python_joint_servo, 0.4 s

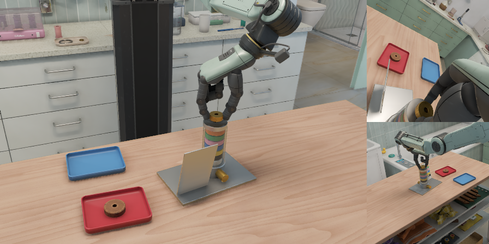R joints -12 57 34 -34 -106 111, 754 16 1029, 0 0 -100, -26 -97 0, 13, tips 20 34 149, 20 79 150, 8 54 76, -14 51 68. Torso joints 769. Camera 1489 -292 1438, -84 26 -48, 28 96 3
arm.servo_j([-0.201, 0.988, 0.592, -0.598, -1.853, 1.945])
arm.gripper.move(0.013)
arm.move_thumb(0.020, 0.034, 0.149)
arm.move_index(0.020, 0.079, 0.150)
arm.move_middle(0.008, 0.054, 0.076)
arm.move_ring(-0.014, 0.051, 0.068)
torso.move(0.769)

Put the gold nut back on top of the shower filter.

arm.servo_j([-0.201, 0.952, 0.662, -0.615, -1.847, 1.874])
arm.gripper.move(0.015)
arm.move_thumb(0.020, 0.033, 0.149)
arm.move_index(0.020, 0.080, 0.150)
arm.move_middle(0.008, 0.053, 0.077)
